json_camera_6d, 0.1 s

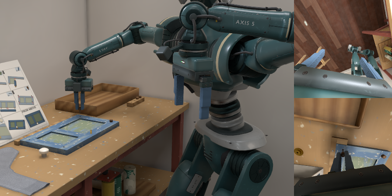R -287 37 1851, -1 97 26, 100 3 -7, 12. L 102 20 1008, -1 97 26, -39 -24 89, 110. Base. Camera 583, 1 -97 -26
{"right": {"position": [-0.287, 0.037, 1.851], "rotation": [0.073, -0.259, 0.963, 0.997, 0.029, -0.068], "gripper": 0.012}, "left": {"position": [0.102, 0.020, 1.008], "rotation": [-0.919, 0.092, -0.382, -0.393, -0.242, 0.887], "gripper": 0.110}, "base": [0.000, 0.000, 0.000]}

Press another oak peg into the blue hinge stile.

{"right": {"position": [-0.289, 0.048, 1.854], "rotation": [0.073, -0.259, 0.963, 0.997, 0.029, -0.068], "gripper": 0.000}, "left": {"position": [0.102, 0.020, 1.008], "rotation": [-0.920, 0.093, -0.382, -0.393, -0.242, 0.887], "gripper": 0.110}, "base": [0.000, 0.000, 0.000]}
